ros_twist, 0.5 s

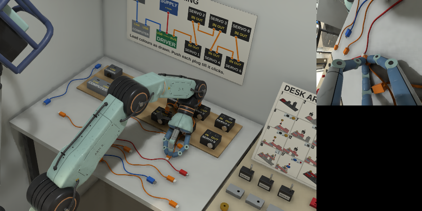R 418 -144 7, -72 -13 -68, 67 13 -73, 13, tips 0 -18 143, 13 -5 143, -11 -5 143. Base. Camera -564 -673 1152, 66 40 -64, 56 -83 5

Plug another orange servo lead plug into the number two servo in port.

twist: {linear: {x: 0.000, y: 0.000, z: 0.000}, angular: {x: 0.00, y: 0.00, z: 0.00}}
gripper: {position: 0.031}
thumb: {thumb_x: 0.000, thumb_y: 0.008, thumb_z: 0.002}
index: {index_x: 0.000, index_y: 0.002, index_z: 0.001}
middle: {middle_x: 0.000, middle_y: 0.003, middle_z: 0.001}
cmd_vel: {linear: {x: 0.000, y: 0.000}, angular: {z: 0.000}}
